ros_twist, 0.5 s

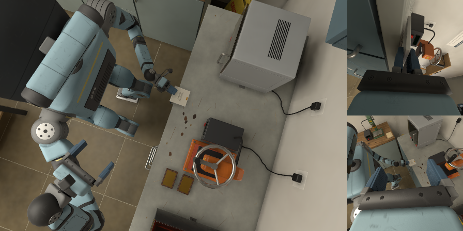R 351 -271 604, 29 89 -37, 95 -30 2, 94. L 461 122 18, 96 -26 -13, 14 0 99, 12. Camera 547 -160 1207, -3 12 -99, 95 33 1

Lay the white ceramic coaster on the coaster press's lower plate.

right_twist: {linear: {x: 0.000, y: 0.000, z: 0.000}, angular: {x: 0.00, y: 0.00, z: 0.00}}
right_gripper: {position: 0.094}
left_twist: {linear: {x: 0.008, y: -0.004, z: 0.022}, angular: {x: 0.01, y: 0.04, z: 0.00}}
left_gripper: {position: 0.000}
